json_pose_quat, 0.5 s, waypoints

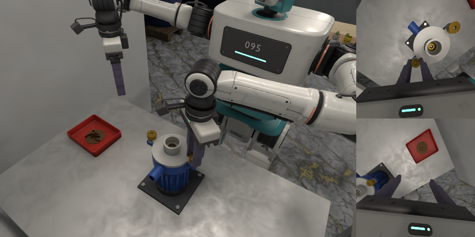R 388 -336 268, 0 0 -100, -62 -79 0, 100. L 453 11 201, 0 0 -100, -56 -83 0, 27. Base. Camera 785 188 708, -59 -41 -69, -59 81 2
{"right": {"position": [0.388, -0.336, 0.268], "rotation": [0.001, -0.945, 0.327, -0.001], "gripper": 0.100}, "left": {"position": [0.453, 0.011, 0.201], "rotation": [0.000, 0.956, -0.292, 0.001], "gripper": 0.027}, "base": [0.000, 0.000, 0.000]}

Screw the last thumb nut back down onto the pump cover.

{"left": {"rotation": [0.000, 0.954, -0.300, 0.001], "gripper": 0.048}}
